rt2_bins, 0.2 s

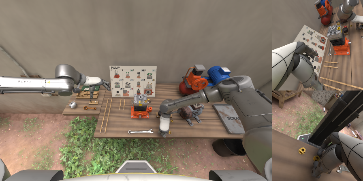R 395 -207 4, 0 0 -100, -97 24 0, 9, tips 17 32 122, 18 69 123, 7 46 80, -11 44 71. L 548 235 280, 0 0 -100, -62 79 0, 104, tips 9 10 133, 25 -111 135, 7 -113 136, -11 -113 132. Base. Head 0 49. Camera 134 1 781, 66 0 -75, 0 -100 0

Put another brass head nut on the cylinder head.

0 128 128 128 128 128 128 245 128 130 128 129 126 128 128 128 128 128 128 128 128 128 128 128 128 128 1 128 128 128 128 128 128 128 128 128 128 128 128 128 128 128 128 128
